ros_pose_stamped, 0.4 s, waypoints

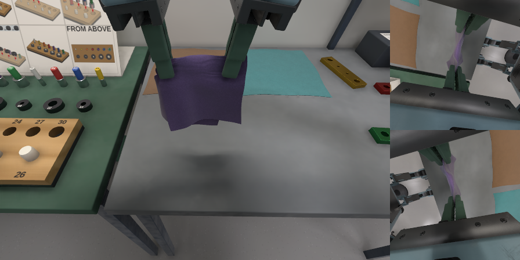R 458 -50 204, 1 15 -99, 100 -2 0, 4. L 457 40 203, 0 -14 -99, -100 2 -1, 4. Base. Head 0 50. Camera 220 0 348, 64 0 -77, 0 -100 0
right_pose: {position: {x: 0.4577, y: -0.0496, z: 0.2041}, orientation: {x: -0.711, y: -0.699, z: -0.054, w: 0.050}}
right_gripper: {position: 0.0044}
left_pose: {position: {x: 0.4569, y: 0.0402, z: 0.2034}, orientation: {x: 0.697, y: -0.714, z: 0.050, w: 0.046}}
left_gripper: {position: 0.0040}
base: {forward: 0.0000, left: 0.0000, turn_left: 0.000}
head: {pan: 0.000, tilt: 0.872}

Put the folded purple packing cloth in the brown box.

right_pose: {position: {x: 0.4577, y: -0.0497, z: 0.2041}, orientation: {x: -0.711, y: -0.699, z: -0.054, w: 0.050}}
right_gripper: {position: 0.0063}
left_pose: {position: {x: 0.4568, y: 0.0402, z: 0.2034}, orientation: {x: 0.700, y: -0.711, z: 0.050, w: 0.046}}
left_gripper: {position: 0.0056}
base: {forward: 0.0000, left: -0.0077, turn_left: 0.000}
